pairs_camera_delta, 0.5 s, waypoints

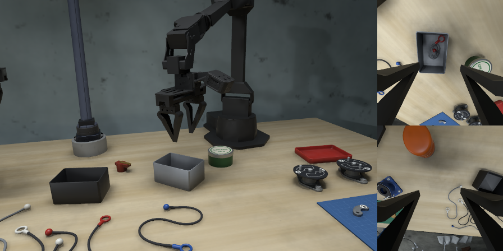R -417 -3 505, 1 97 26, 94 -10 33, 66. L -10 16 611, 4 95 30, 53 -27 80, 66. Camera 299, -3 -96 -28

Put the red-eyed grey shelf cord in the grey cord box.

R: position x=+1 y=+0 z=+0 rotation rx=-0.2 ry=+0.5 rz=-0.5 | L: position x=+12 y=-52 z=+9 rotation rx=-0.9 ry=-0.1 rz=+0.5
